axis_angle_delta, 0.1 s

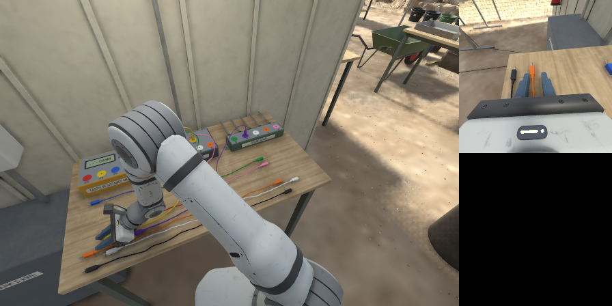R 300 538 44, -26 83 -50, 95 30 1, 24. Base. Camera 4 142 732, 69 -7 -72, -9 -100 0

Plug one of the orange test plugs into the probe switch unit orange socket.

position: -1.7 2.8 -1.0; rotation: -0.65 0.03 -0.76 0.7
base: 0.0 0.0 0.0
